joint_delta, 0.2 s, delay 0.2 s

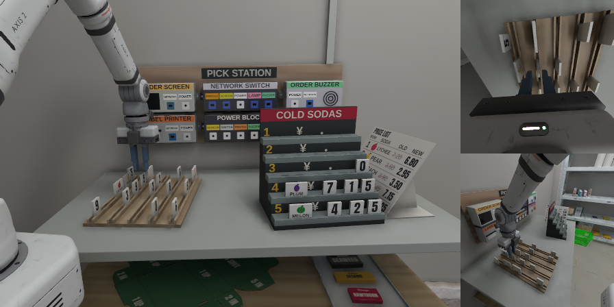R joints 0 39 100 0 42 -5, 615 -3 80, 0 0 -100, 8 -100 0, 19. Torso joints 494. Camera -226 -404 337, 96 15 -24, 15 -99 -1

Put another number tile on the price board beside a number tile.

R503530501500468497500
